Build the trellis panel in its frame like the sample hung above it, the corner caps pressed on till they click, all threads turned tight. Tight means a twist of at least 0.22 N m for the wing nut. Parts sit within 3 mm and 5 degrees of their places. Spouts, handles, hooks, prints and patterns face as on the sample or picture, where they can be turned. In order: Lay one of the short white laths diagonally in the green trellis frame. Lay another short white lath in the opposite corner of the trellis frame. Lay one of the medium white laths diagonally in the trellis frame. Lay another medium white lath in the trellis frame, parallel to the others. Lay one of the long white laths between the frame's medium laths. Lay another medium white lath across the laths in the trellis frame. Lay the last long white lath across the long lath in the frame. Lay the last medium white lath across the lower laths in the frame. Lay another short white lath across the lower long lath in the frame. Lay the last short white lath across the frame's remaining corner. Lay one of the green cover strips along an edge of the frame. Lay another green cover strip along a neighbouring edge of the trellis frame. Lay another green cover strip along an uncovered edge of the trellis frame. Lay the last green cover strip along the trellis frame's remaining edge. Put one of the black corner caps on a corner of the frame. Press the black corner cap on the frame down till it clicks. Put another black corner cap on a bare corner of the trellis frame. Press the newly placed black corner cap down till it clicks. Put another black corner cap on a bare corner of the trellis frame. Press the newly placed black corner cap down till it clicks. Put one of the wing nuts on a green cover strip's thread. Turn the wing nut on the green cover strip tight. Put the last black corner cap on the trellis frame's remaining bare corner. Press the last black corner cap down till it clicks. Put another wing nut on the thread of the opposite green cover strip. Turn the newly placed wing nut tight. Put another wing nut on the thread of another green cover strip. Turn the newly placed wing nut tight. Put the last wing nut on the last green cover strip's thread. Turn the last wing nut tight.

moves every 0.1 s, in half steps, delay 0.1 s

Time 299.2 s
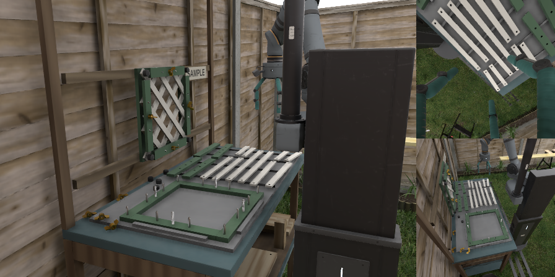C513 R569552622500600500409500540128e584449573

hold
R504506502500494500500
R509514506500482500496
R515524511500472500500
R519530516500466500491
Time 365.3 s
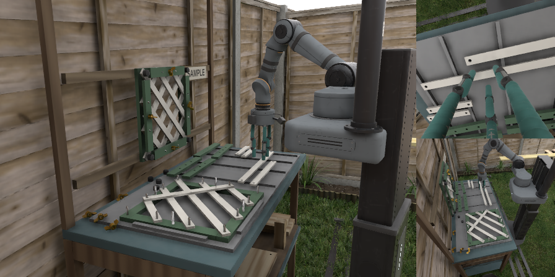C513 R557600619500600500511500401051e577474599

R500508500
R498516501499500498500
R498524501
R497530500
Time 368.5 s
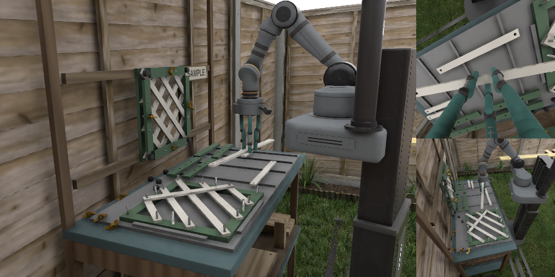C513 R540585589500600500487500401035e570462578

R446500406498520501500
R449500406500520500500
R447500407498520501500
R446500406498520501500e470510448
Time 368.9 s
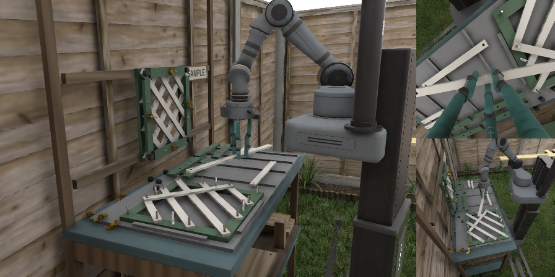C513 R528585568500600501473501404035e561462566

R446500406498520501500
R447498407498520501500
R447500407498520501500
R447500407498520501500
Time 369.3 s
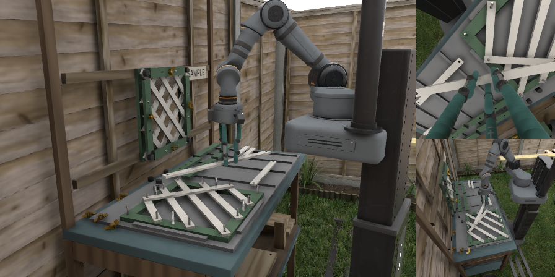C513 R517585547500600500458501409035e554464554

R447500407498520501500
R449500406498518501500
R449502409498518501500
R450508415498518501500
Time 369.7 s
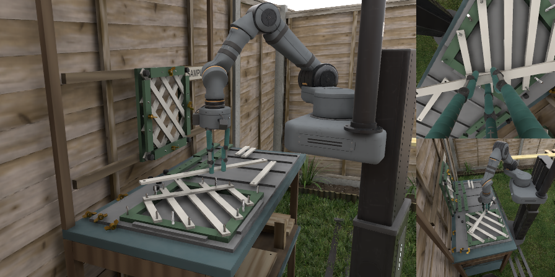C513 R505585527501600500445501416035e544468542

R458518429498516501500e468536459
R475534456
R493546483500502503500
R499540498
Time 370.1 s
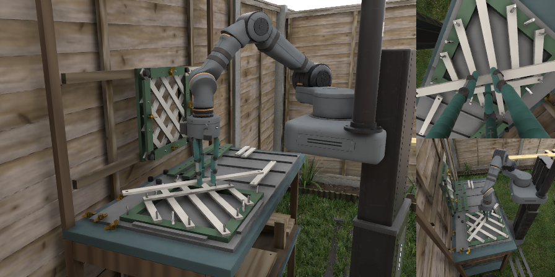C513 R498591514501600500438501422035e536475533

R500526503
R500514503
hold
hold
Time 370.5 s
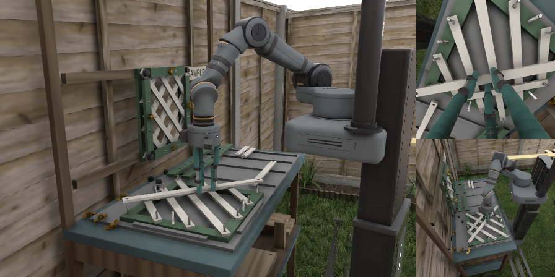C513 R498596514500600500437500422035e534479532

hold
R500508500
R499516498
R499518498
R499516498500500500500
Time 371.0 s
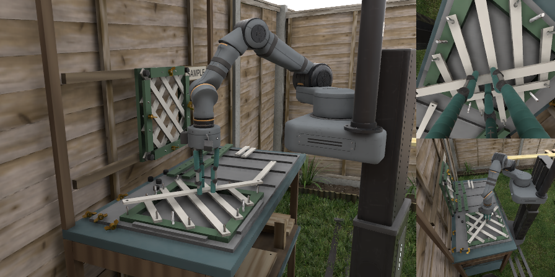C513 R498598514500600500437500422035e534481532

R500518500
R500520500
R500520500
R500520500500500500513
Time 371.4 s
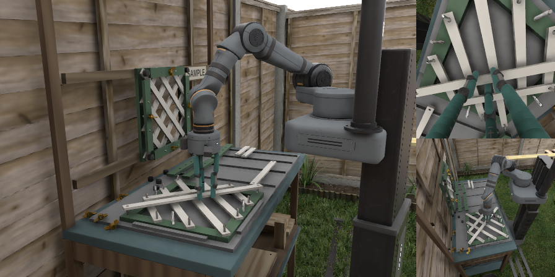C513 R498602514500600500437500422035e532484531

R500512500
hold
hold
hold
